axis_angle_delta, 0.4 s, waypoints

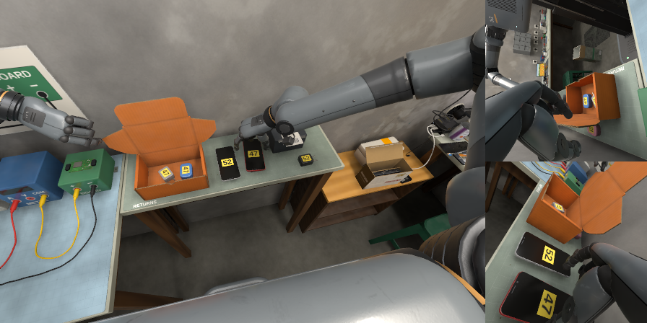R 553 -131 71, 12 -5 -99, 31 95 -1, 55, tips 17 -3 124, 28 95 125, 6 43 75, -13 40 66. L 577 311 201, 45 -43 -78, 69 72 0, 21, tips 17 -20 123, 26 -72 125, 6 -44 75, -13 -40 67. Base. Head -12 55. Camera 121 -12 620, 56 -12 -82, -20 -98 0

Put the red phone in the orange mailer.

right position: 0.2 -1.7 -1.1; rotation: 0.26 0.43 0.86 5.6; thumb: 0.0 0.0 0.0; index: 0.0 0.0 0.0; middle: 0.0 0.0 -0.1; ring: 0.0 0.0 0.0
left position: 0.1 -0.2 0.0; rotation: 0.86 0.50 -0.02 0.1; gripper: 2.1; thumb: 0.0 -0.1 0.0; index: 0.0 0.0 0.0; middle: 0.0 0.0 -0.1; ring: 0.0 0.0 -0.1
base: 0.0 0.0 0.0
head: 0.1 0.0
